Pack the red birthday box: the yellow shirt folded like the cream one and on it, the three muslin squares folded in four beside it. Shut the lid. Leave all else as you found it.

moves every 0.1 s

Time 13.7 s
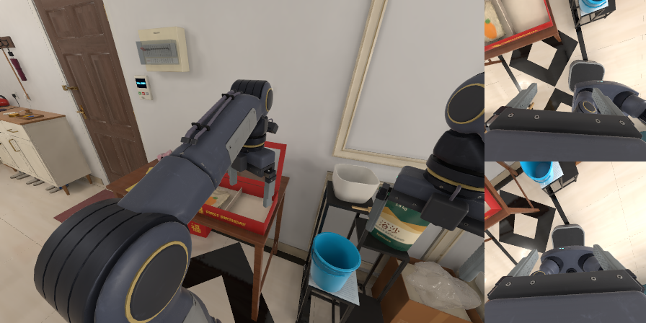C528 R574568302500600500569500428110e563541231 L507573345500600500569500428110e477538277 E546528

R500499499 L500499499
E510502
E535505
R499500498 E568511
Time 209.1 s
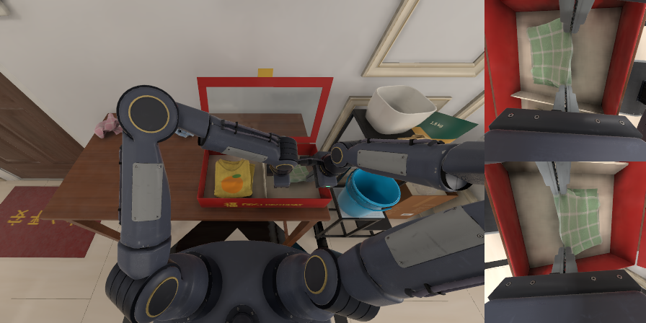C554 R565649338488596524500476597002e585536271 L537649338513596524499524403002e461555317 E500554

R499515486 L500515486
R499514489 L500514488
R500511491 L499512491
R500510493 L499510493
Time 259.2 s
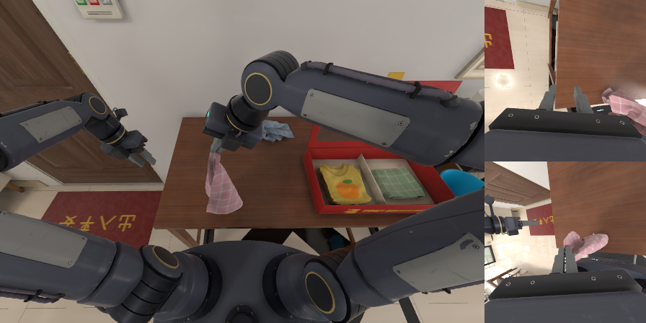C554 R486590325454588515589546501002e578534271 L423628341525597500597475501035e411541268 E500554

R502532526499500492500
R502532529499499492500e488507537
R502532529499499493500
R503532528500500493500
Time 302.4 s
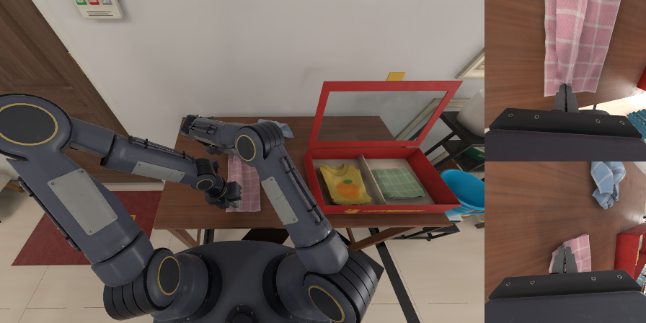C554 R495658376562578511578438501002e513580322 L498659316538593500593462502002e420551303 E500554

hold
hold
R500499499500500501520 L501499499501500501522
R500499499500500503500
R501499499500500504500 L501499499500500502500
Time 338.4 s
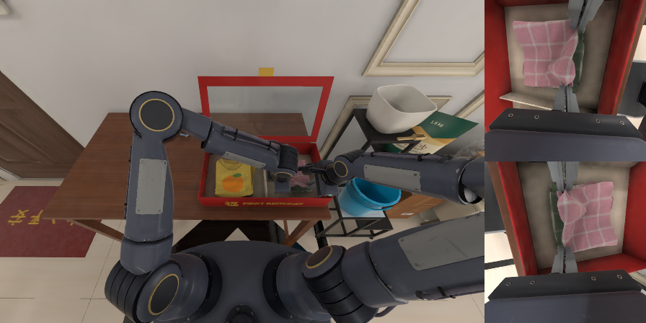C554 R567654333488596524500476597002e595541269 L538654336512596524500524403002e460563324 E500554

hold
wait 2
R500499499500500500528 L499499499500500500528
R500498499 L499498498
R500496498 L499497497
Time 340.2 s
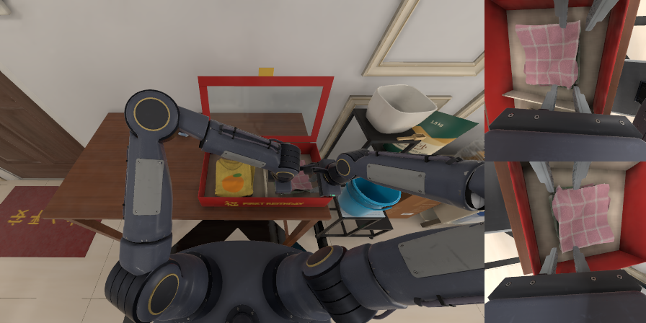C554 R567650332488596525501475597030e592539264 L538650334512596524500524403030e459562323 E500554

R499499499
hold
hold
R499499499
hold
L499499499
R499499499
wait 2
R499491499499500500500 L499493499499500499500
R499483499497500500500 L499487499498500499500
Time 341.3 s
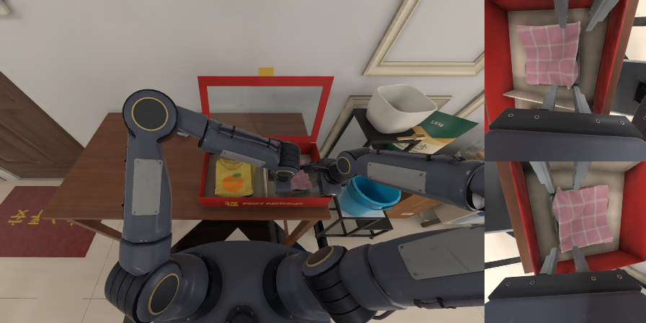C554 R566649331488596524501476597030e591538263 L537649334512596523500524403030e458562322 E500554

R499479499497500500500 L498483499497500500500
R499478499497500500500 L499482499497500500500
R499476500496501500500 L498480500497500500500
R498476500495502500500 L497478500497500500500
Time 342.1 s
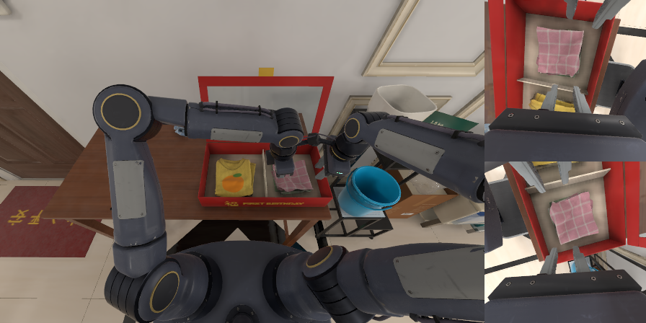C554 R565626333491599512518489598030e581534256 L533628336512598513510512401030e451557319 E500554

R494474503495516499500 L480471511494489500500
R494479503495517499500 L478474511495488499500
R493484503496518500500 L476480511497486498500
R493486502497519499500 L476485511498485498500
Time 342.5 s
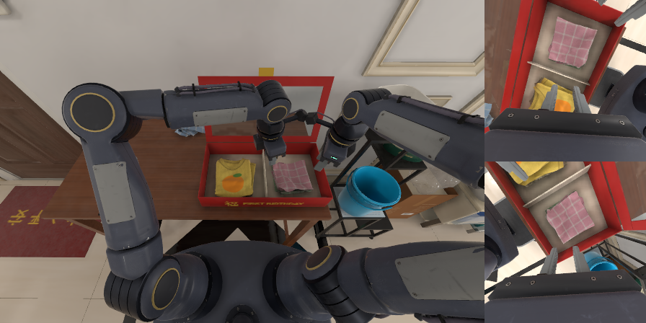C554 R562618334494600508543495590030e583534257 L524618341512599509528506404030e443554315 E500554

R492488501497518499500 L476488511499485498500
R492489502497518499500 L475488512500485498500
R493492502497517499500e511505511 L475491512500486498500
R493493501498516499500e511505511 L475493512499487498500
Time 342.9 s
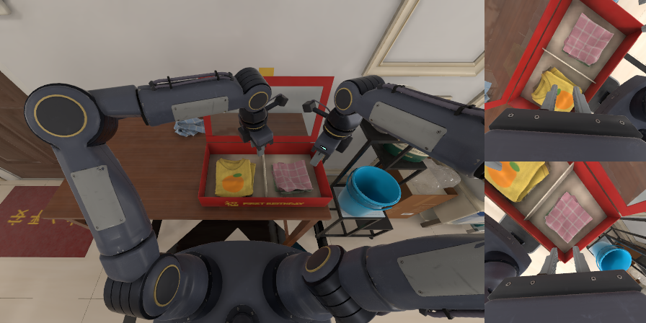C554 R559613335498600504565498576030e586536261 L513614346513599511549503413030e435550310 E500554

R493494501498516500500 L476494511499487498500
R493495501498514500500 L478494509500489498500
R494496500498512499500 L480496509500490498500
R495497500499510499500 L482497508500491499500
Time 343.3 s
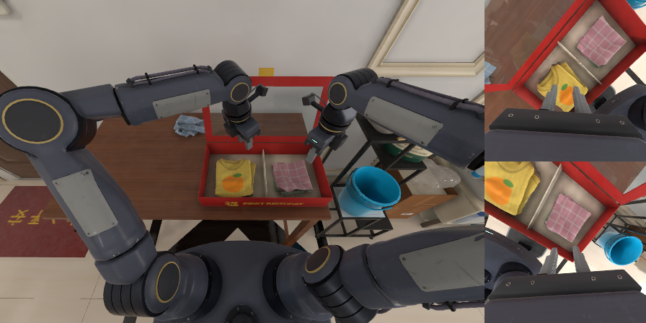C554 R557612336500600502579499562030e589537265 L504612351514598512563501422030e429549305 E500554

R495498500499509500500 L484498507500493499500e491501496
R496499499499508500500 L486498506500494499500
R496499499499508500500 L486499506500494499500
R497499499499506499500 L488499505500494499500
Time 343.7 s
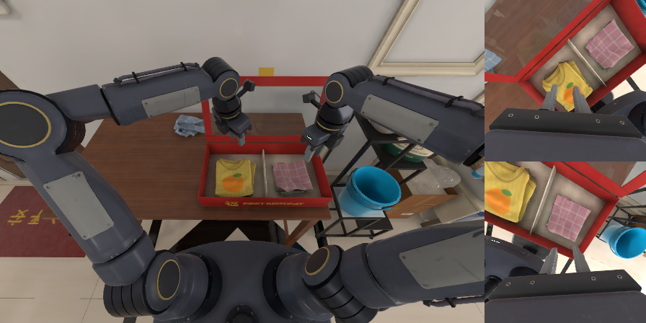C554 R555611336500600501585500553030e590538267 L499611353514598513569500427030e425548303 E500554

R498499499499504499500 L493499502
R499499500
hold
hold
hold
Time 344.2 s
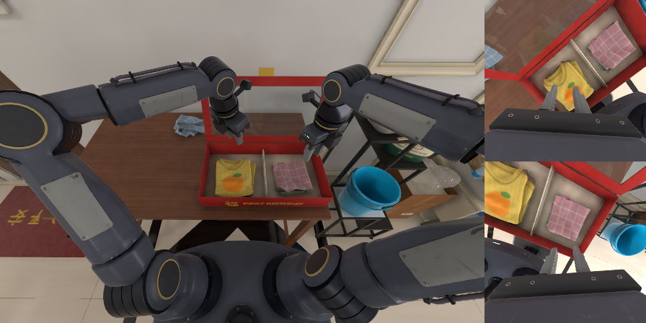C554 R555611336501600500587500549030e591539268 L497611354514598514571500430030e424548302 E500554

B500505500
B501514500
B503525500
B504535500
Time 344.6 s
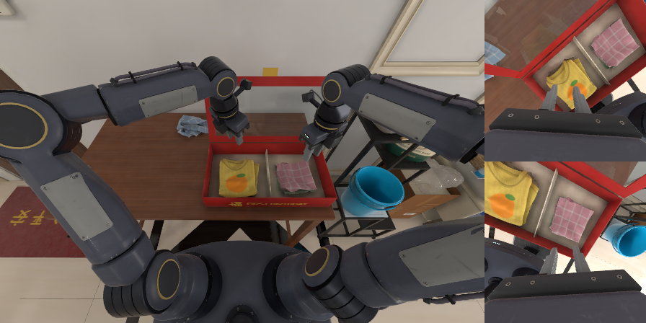C554 R554611336500600500587500550030e590539268 L497611354514598514571500430030e424548302 E500554

B504544500
B505552500
B506558500
B506563500
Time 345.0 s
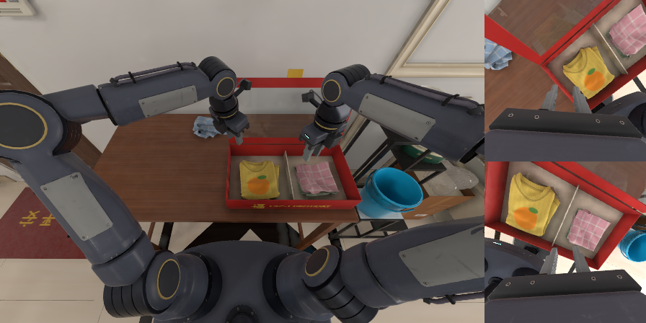C554 R555611336500600500587500550030e587539269 L497611354514598514571500430030e421548302 E500554

B506567500
B506567500
B507567500
B507565500
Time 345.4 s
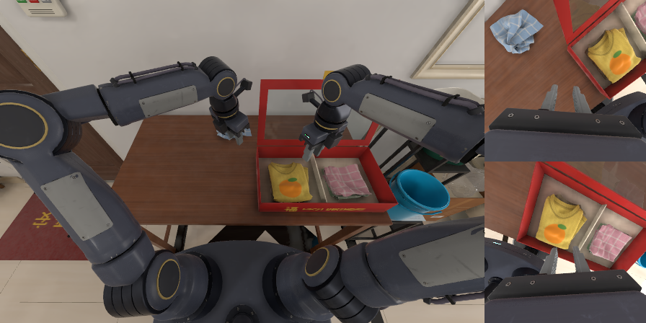C554 R555611336500600500587500550030e587538269 L497611354514598514571500429030e421548302 E500554

B506562500
B505557500
B505551500
B504542500
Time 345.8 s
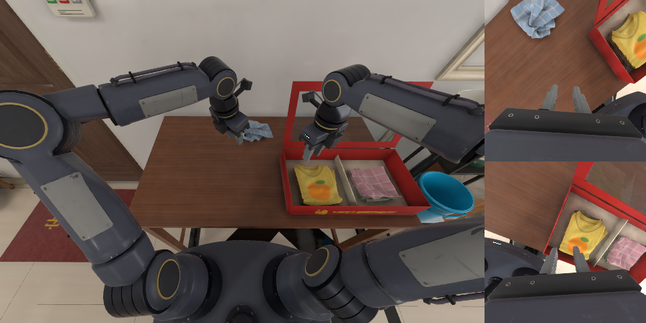C554 R555611336501600500587499550030e591538268 L498611354514598514571499429030e425548302 E500554

B503534500
B502522500
B501512500
hold
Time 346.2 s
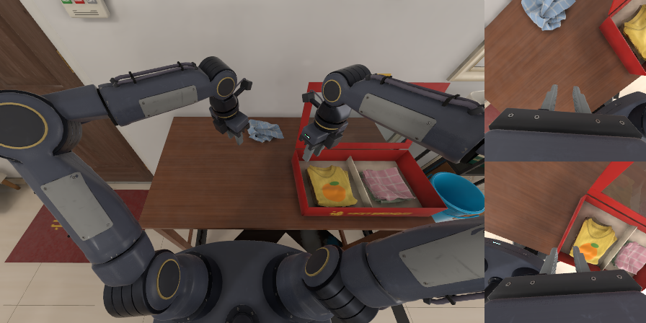C554 R555611336501600500587500550030e591538268 L498611354514598514571499429030e425548302 E500554

hold
hold
hold
hold
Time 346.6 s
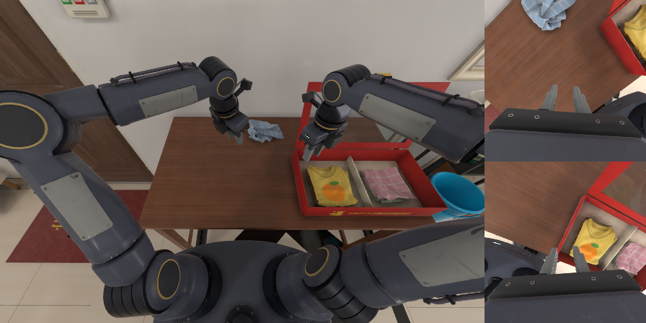C554 R555611336501600500587500550030e591538268 L497611354514598514571500429030e424548302 E500554

L502501506
L505503513
L507504518
L508505521
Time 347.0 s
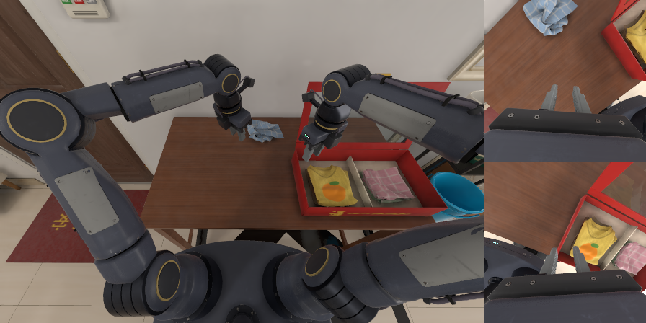C554 R555611336501600500587500550030e591538268 L500613360514598514571499429030e427550306 E500554

L510506524
L513509529501500500500
L516511533
L517512536501500499500
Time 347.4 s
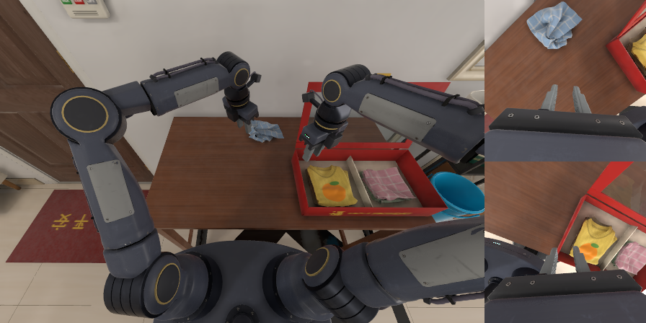C554 R555611336501600500587500550030e590538268 L506617374514598514571499429030e435556316 E500554

L519514536501501499500
L520516536502500499500e527526525
L522518536502500499500
L521518534502500499500
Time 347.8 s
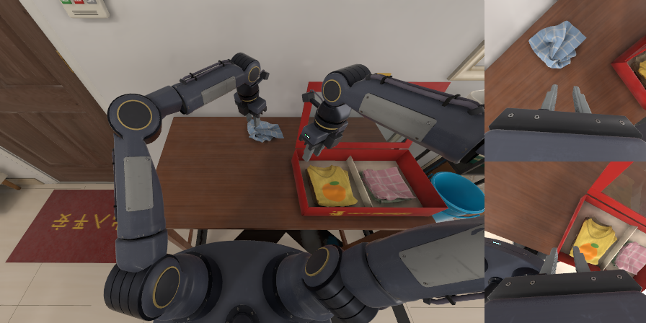C554 R555611336501600500587500550030e590538268 L515624389515598515570500429030e446567326 E500554

L520518530502500499500
L519516526
L515514521502500499500
L513512516
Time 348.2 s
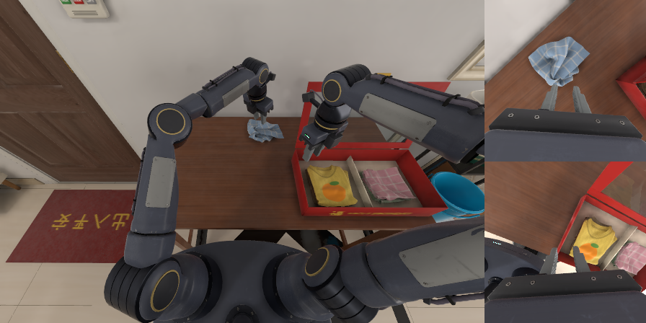C554 R555611336501600500587500550030e590538268 L521631399516597516570500429030e459577332 E500554

L511510513
L510509511501500499500
L505504506
hold
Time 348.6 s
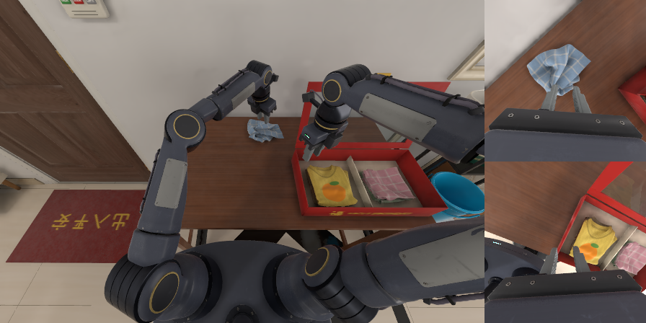C554 R555611336500600500587500550030e590538268 L525635404517597517570500429030e466582333 E500554

L499499499
hold
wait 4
L498499499
hold
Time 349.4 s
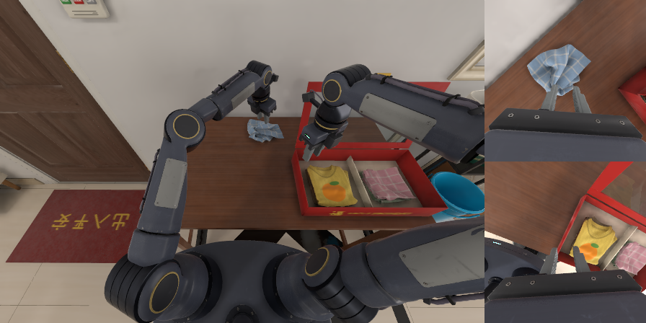C554 R555611336500600500587500550030e590538268 L525635404517597517570500429030e466582333 E500554

L499499499
hold
L499499499
L498499499 B500499500
L496499499 B500497500
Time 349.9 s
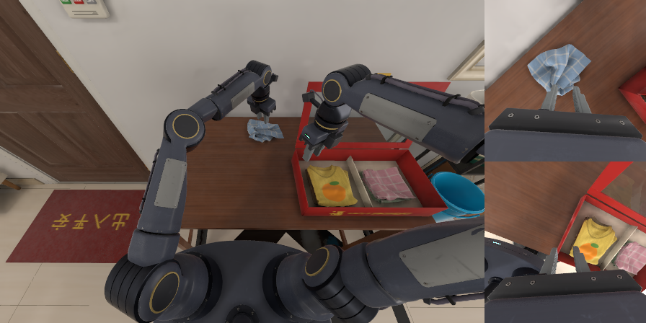C554 R555611336501600500587500550030e590538268 L525635404517597517570500429030e466582333 E500554

L495499499 B500495500
L494499499 B500494500
L492499499 B500493500
L490499499 B500492500
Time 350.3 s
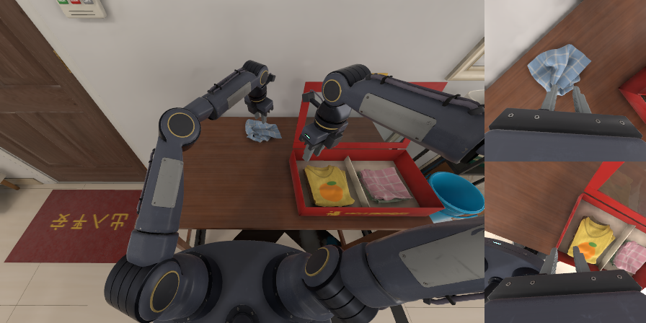C554 R555611336500600500587500550030e590538268 L523635404517597517570500429030e463581333 E500554

L489499499 B500490500
L488499499 B500489499
L488499499 B500488499
L486499499 B500487500
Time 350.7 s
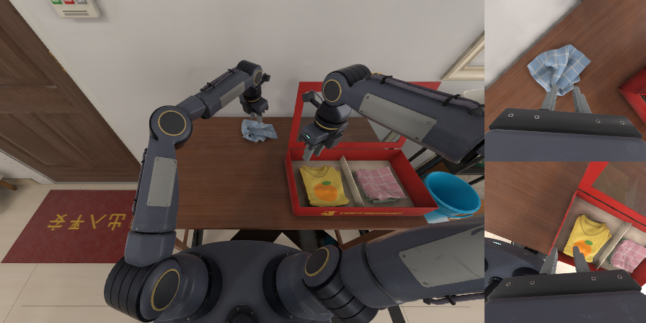C554 R555611336500600500587500550030e590538268 L517635404517597517570500429030e458580333 E500554

L486499499 B500486500
L485499499 B500485500
L484499499e486500501 B500485500
L483499499e485501501 B500484499
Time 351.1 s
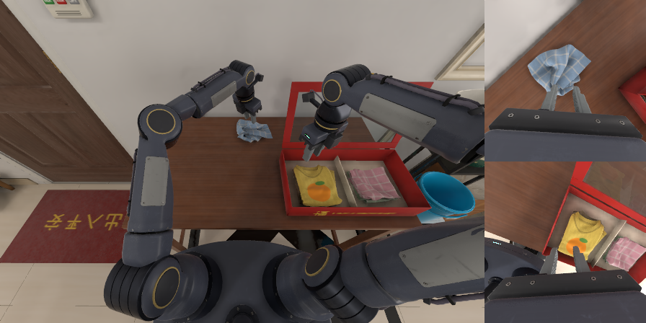C554 R555611336500600500587500550030e589538268 L511635404517597517570500429030e452579333 E500554

L483500499 B499483499
L483499499 B499483500
L482499499 B500483500
L482499499 B500483499
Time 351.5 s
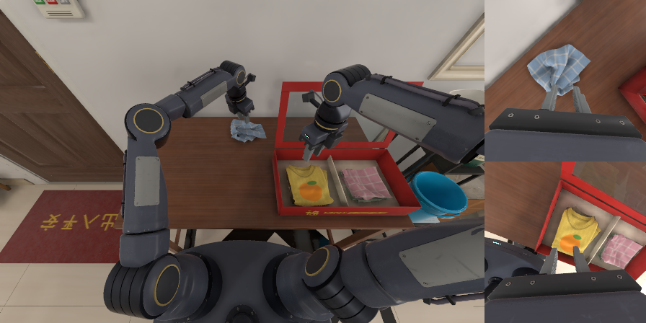C554 R555611336500600500587500550030e589538268 L504635404517597517570500429030e445578332 E500554

L483500500 B500483499
L484499499 B500483500
L484499499 B500484500
L483499499500499500500 B500484500
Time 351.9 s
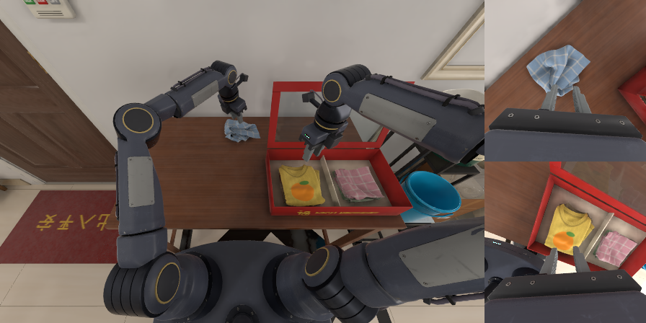C554 R555611336500600500587500550030e589538268 L497635404517597517570500429030e440576331 E500554

L485499499 B500485499
L485499499 B500486500
L487499499 B500487500
L487499499 B500488500
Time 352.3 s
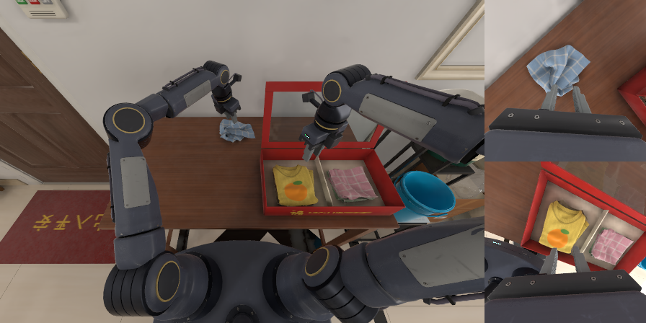C554 R555611336500600500587500550030e590538268 L491635404517597517571500429030e436575329 E500554

L489500499 B500489499
L490499499 B500490499
L491499499 B500491500
L492499499 B500493500
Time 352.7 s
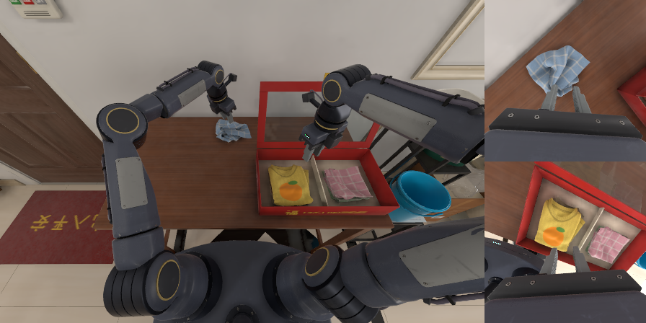C554 R555611336500600500587500550030e590538268 L487635404517597517571500429030e433575329 E500554

L494499499 B500494500
L495499499 B500495500
L497499499
hold
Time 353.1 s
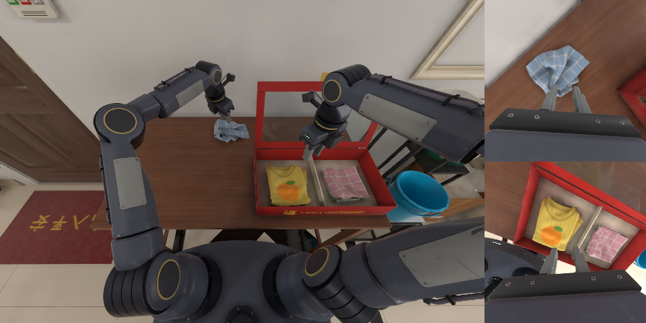C554 R555611336500600500587500550030e590538268 L485635404517597517571500429030e432575328 E500554

hold
L501500500500503500500
L503500500500506500500
L504501500500509501500
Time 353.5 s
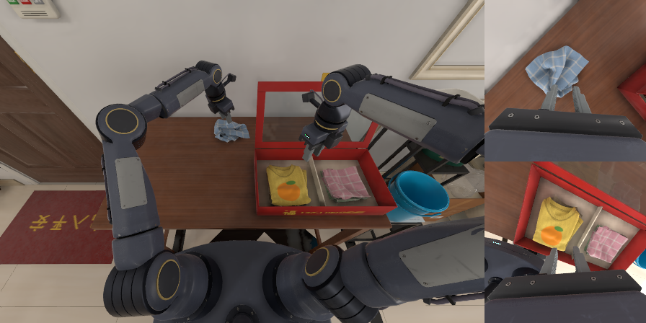C554 R555611336501600500587500550030e590538268 L486635404518597516568500426030e433575329 E500554

L505502501500510501500
L507505502500513501500
L509506502499515501500
L512508502499517502500
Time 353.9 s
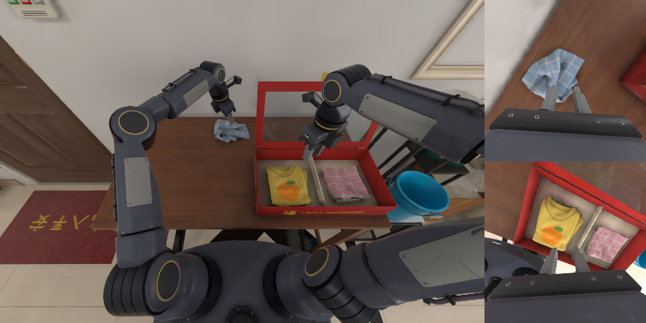C554 R555611336501600500587500550030e590538268 L489637406519598511550500413030e437579331 E500554

L514510502500518502500
L515512502500519502500
L516513503500518501500
L517514502499517501500
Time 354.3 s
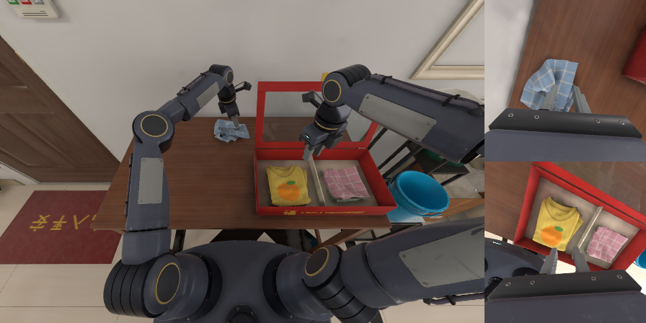C554 R555611336501600500587500550030e590538268 L496643407519598505525500403030e445586335 E500554

L517515502500516501500
L516515501500514501500
L513513501500511501500
L511510501500509501500
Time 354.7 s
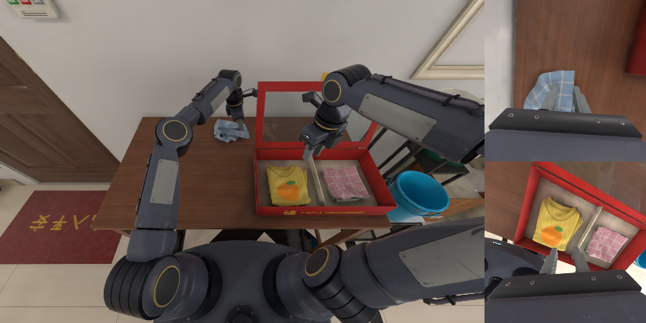C554 R555611336501600500587500550030e590538268 L503649408518598501505500400030e455592337 E500554

L509509501500507501500
L505505500500504501500
hold
hold
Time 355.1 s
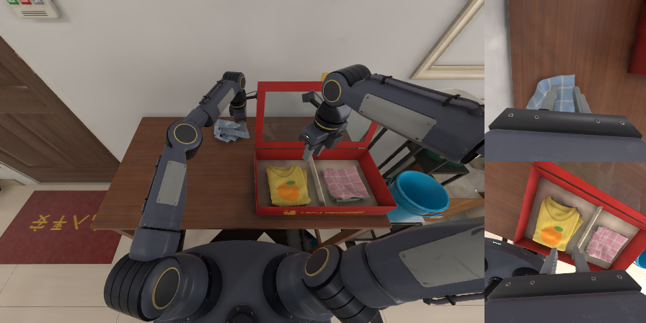C554 R555611336500600500587500550030e590538268 L505651409517598500500500400030e461596338 E500554

hold
L499501499
L500504498
L501507498
L501508499501500501500
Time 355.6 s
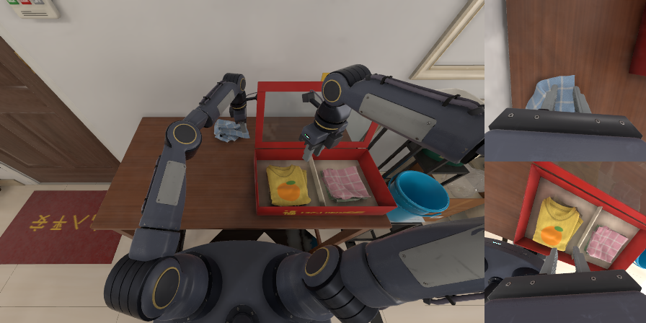C554 R555611336500600500587500550030e590538268 L505653408517598500500500400030e460596338 E500554

L501510499
L501511499500499501500
L501511499500499501500
L502510499500500501500
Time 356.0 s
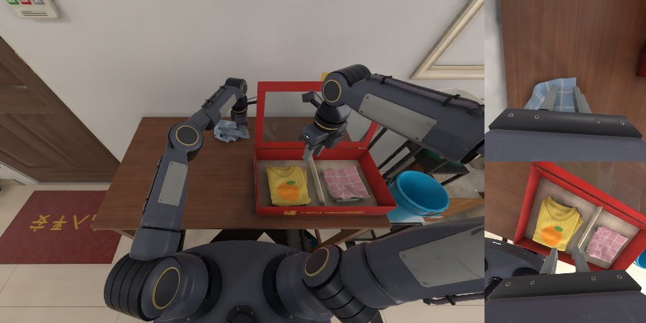C554 R555611336500600500587500550030e590538268 L506658409516599500501500400030e461598338 E500554

L501508498500500501500
L500505498
L499502499
hold
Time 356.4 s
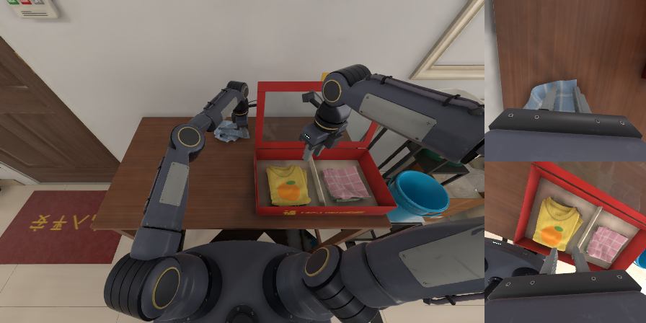C554 R555611336500600500587500550030e590538268 L506661409515599500501500400030e462600338 E500554

hold
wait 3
L500499498
hold
hold
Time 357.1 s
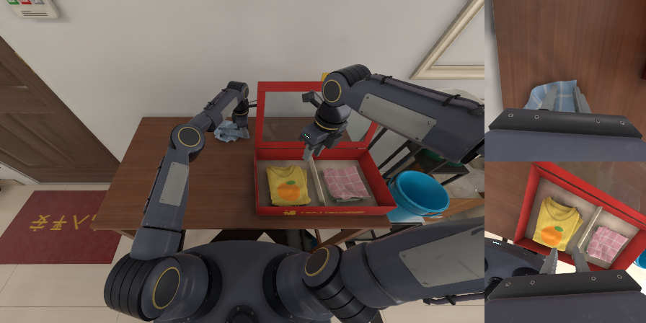C554 R555611336500600500587500550030e590538268 L506661408515599500501500400030e462599338 E500554

hold
L500500499
L500501499
L500502499
L500502499
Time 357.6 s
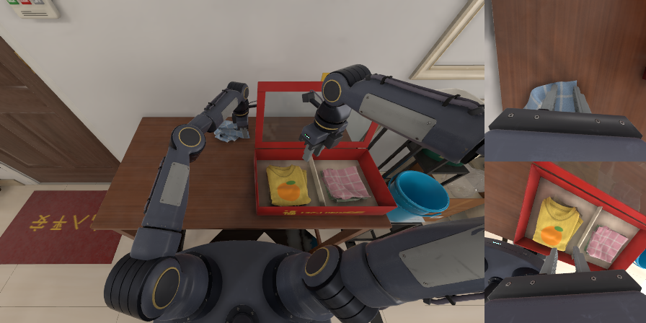C554 R555611336500600500587500550030e590538268 L507661408515599500501500400030e462600338 E500554

L500503499
L500503499
L500504498
hold
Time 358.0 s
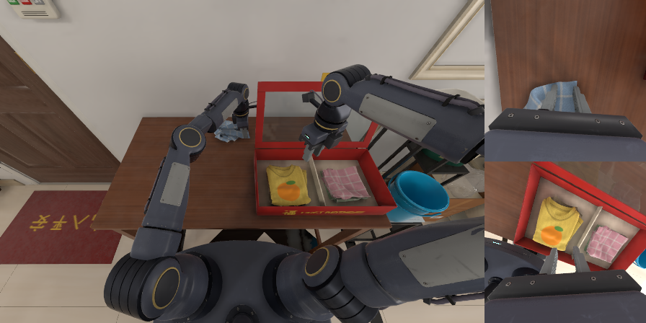C554 R555611336500600500587500550030e590538268 L507662409515599500501500400030e462600339 E500554

hold
hold
L500503499500500500491
hold
hold
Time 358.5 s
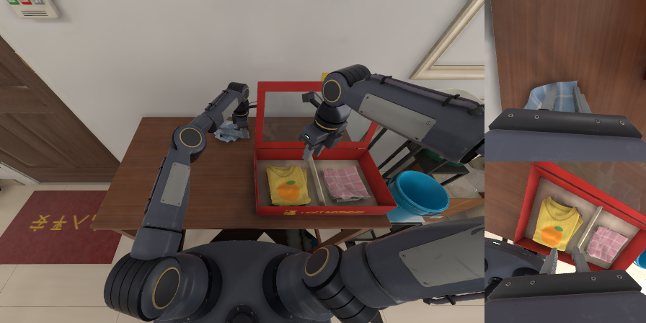C554 R555611336500600500587500550030e590538268 L507662409514599500501500400030e463600339 E500554

hold
hold
L499502499501500500491
hold
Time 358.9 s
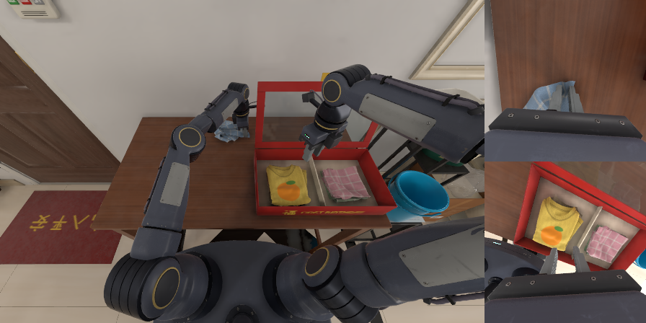C554 R555611336500600500587500550030e590538268 L507662408514599501501501400012e462600339 E500554

L499503499500500500495
hold
L500502499500500500497
hold
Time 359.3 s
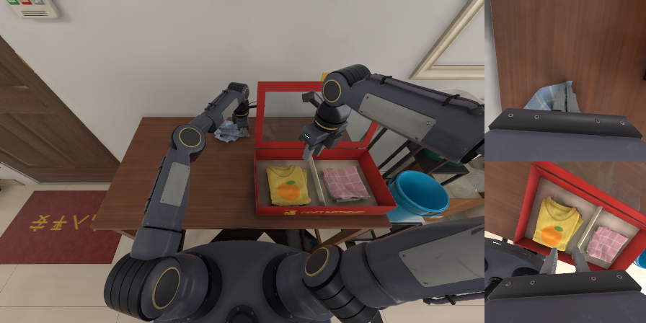C554 R555611336500600500587500550030e590538268 L507662409514599501501500400002e462600339 E500554

L499503499
hold
L499503499500500500497
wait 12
L498496498500500499500
L496491498500499499500
L494487497500499498500
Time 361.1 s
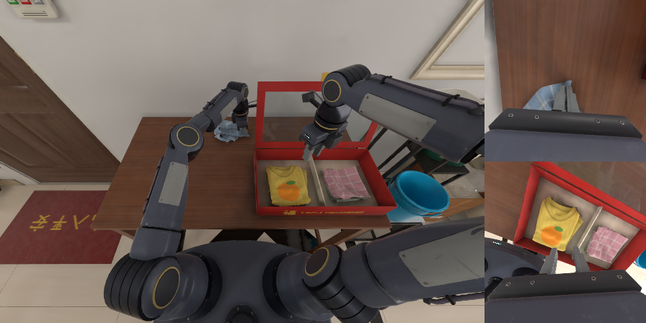C554 R555611336500600500587500550030e590538268 L506660408515599500502500400002e461599338 E500554

L493485496500498498500
L493484496500497498500
L492484496500496498500
L491483496500495497500
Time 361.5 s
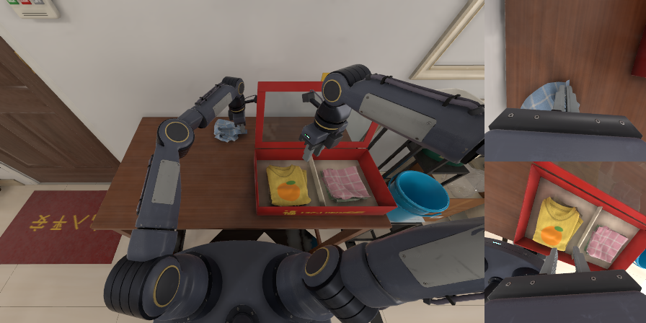C554 R555611336500600500587500550030e590538268 L503654407518598501506500400002e454594338 E500554

L490482495500494497500
L489480494500493496500
L488478494501493496500
L486478493501492496500
